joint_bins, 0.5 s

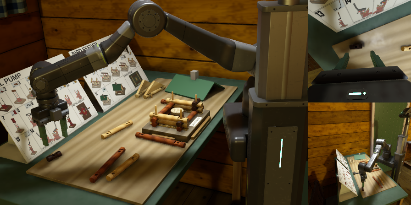R joints -106 71 36 0 73 55, -77 710 89, 0 -1 -100, 78 -62 1, 65. Torso joints 443. Base. Camera -1163 256 669, 92 10 -39, 8 -100 -6

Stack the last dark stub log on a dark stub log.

127 139 115 128 130 129 151 128 128 128 128
